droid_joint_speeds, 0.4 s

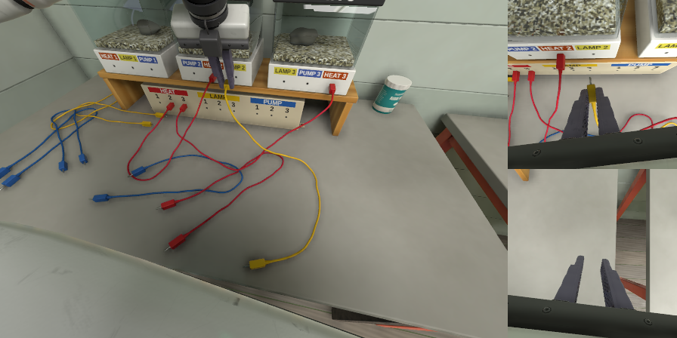R joints 96 79 -59 118 94 -104 38, 416 -380 215, 38 0 -93, 0 -100 0, 30. L joints 115 41 -96 97 85 -88 68, 568 219 195, 43 10 -90, 23 -97 0, 13. Torso joints 388. Base. Head 16 51. Camera 143 22 415, 60 18 -78, 28 -96 0

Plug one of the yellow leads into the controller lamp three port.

[0.00, 0.00, 0.00, 0.00, 0.00, 0.00, 0.00, 0.76, -0.40, 0.14, -0.10, -0.05, -0.29, 0.45, -0.31, 1.00, -0.001, 0.000, 0.000, 0.000, 0.00, 0.00]
